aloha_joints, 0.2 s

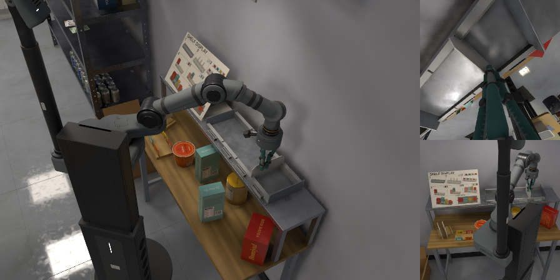R joints 62 23 51 65 -21 76 -59, 175 -604 326, 0 1 -100, -74 -67 -1, 14. Torso joints 939. Base. Camera -974 -605 1512, 72 15 -68, 24 -97 4
[1.081, 0.404, 0.886, 1.136, -0.369, 1.331, -1.024, 0.11, 0.939, 0.000, 0.000, 0.000]

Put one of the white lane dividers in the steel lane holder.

[1.080, 0.404, 0.886, 1.136, -0.371, 1.332, -1.023, 0.14, 0.939, 0.000, 0.000, 0.000]
